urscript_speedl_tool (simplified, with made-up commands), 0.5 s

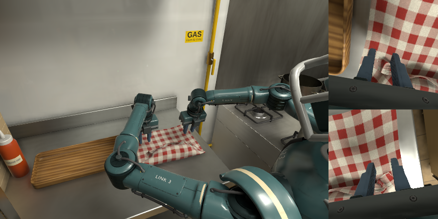R 127 585 761, -9 97 23, 94 1 35, 28. L -78 587 688, -3 100 9, 94 0 35, 28. Base. Camera 646, 1 53 85, 100 -2 0

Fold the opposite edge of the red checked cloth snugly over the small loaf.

right: speedl(in_tool([0.176, 0.026, 0.074, 0.01, 0.48, 0.00]), a=5)
right: rq_move(174)
left: speedl(in_tool([0.186, -0.012, 0.046, 0.00, 0.19, 0.00]), a=5)
left: rq_move(174)
set_base([0.000, 0.000, 0.000])
